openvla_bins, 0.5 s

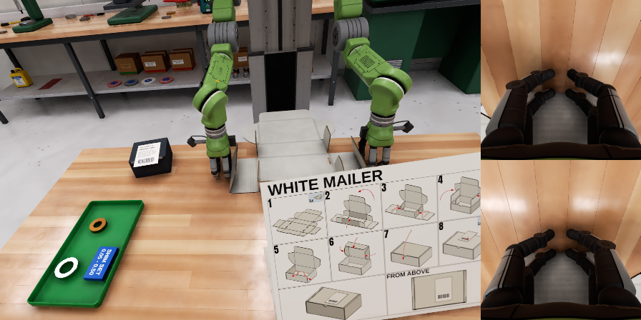R -55 38 888, 10 77 63, 2 -64 77, 17, tips 18 -17 147, 18 16 146, -18 15 146, -18 -16 147. L 402 9 850, 11 77 63, -2 64 -77, 17, tips 19 17 147, 18 -17 146, -18 -17 146, -18 16 146. Base. Camera 601, -10 -77 -63

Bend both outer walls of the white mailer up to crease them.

132 107 111 128 128 128 34 128 128 128 128 128 128 128 129 128 128 128 128 118 108 112 128 128 128 36 128 128 128 128 128 128 128 128 128 128 129 128 128 128 128
